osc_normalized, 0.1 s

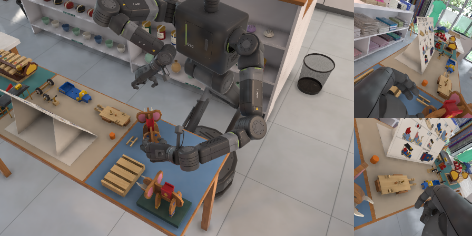R 299 -122 159, -12 -16 -98, 79 -61 0, 38, tips 15 11 114, 15 83 115, 6 44 74, -10 40 66, -22 39 59. L 497 134 165, -51 -68 -53, -80 60 0, 30, tips 14 -24 125, 24 -69 125, 6 -69 126, -10 -40 66, -21 -39 59. Base. Camera 994 720 1149, -49 -45 -74, -67 74 0

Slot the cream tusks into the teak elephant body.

done
